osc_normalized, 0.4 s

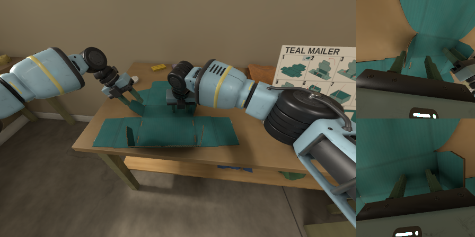R 660 -10 17, 25 0 -97, 2 -100 0, 48. L 658 186 61, 1 -47 -88, 1 -88 47, 48. Base. Head 0 48. Camera 224 0 438, 67 0 -74, 0 -100 0

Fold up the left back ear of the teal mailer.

[0.000, 0.000, 0.000, 0.000, 0.000, 0.000, 0.12, 0.006, -0.279, 0.079, 0.016, -0.002, 0.001, 0.14, 0.000, 0.000, 0.000, 0.000, 0.000]
